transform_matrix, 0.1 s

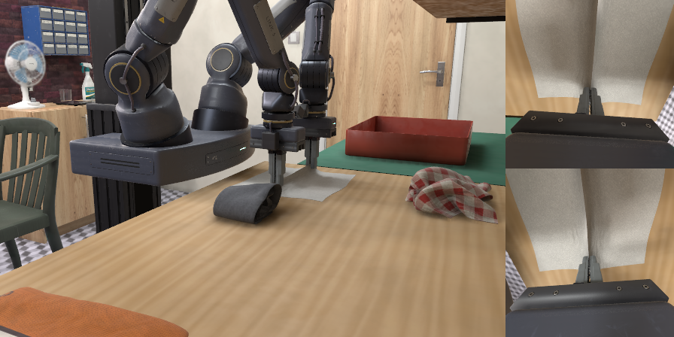R 343 -90 25, 0 0 -100, 100 -3 0, 2. L 350 115 26, 0 0 -100, -100 3 0, 2. Base. Camera 739 -1001 281, -44 87 -22, 89 45 0
right matrix: 0.033 0.999 -0.003 0.343 0.999 -0.033 -0.002 -0.090 -0.002 -0.003 -1.000 0.025; gripper: 0.002
left matrix: -0.035 -0.999 0.000 0.350 -0.999 0.035 0.003 0.115 -0.003 0.000 -1.000 0.026; gripper: 0.002
base: 0.000 0.000 0.000

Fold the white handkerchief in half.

right matrix: 0.033 0.999 -0.001 0.335 0.999 -0.033 0.000 -0.090 0.000 -0.001 -1.000 0.069
left matrix: -0.035 -0.999 0.002 0.342 -0.999 0.035 0.003 0.115 -0.003 -0.002 -1.000 0.069; gripper: 0.005
